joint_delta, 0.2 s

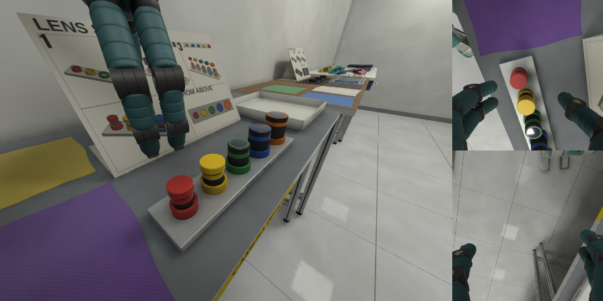R joints 82 83 -38 115 104 -108 -35, 412 -296 255, 1 0 -100, 0 100 0, 126, tips 0 -75 146, 12 74 147, -12 74 147. L joints 111 73 -85 141 -82 77 142, 312 160 148, 1 0 -100, 62 78 0, 76, tips 0 47 146, 12 -46 146, -12 -45 147. Torso joints 446. Base. Head 20 32. Camera 189 30 208, 80 29 -53, 34 -94 0

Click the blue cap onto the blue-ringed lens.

L508593517500548521482501t500500500i500500500m500500500 E499500
